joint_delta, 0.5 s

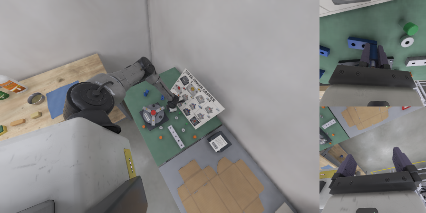R joints 13 122 6 122 128 -89 30, 318 -408 697, 0 0 -100, 0 -100 0, 94. L joints 48 48 -104 79 62 -42 39, 400 361 37, 0 0 -100, -13 -99 0, 18. Torso joints 651. Base. Head 70 66. Camera 180 56 917, 14 38 -91, 94 -34 0

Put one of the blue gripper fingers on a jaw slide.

L528550511590485453530489 B500500500
